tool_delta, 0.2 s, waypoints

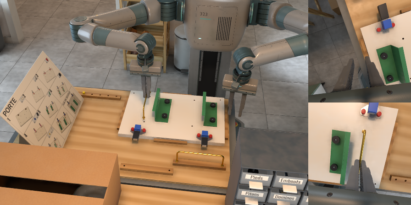R -42 1021 1265, 0 100 1, -99 0 14, 5. L 323 1006 1127, 0 100 0, -95 0 31, 30. Base. Camera 1935, -1 65 76, 100 1 0

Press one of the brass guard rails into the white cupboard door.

R500499508500500500495 L500500500 B500500500
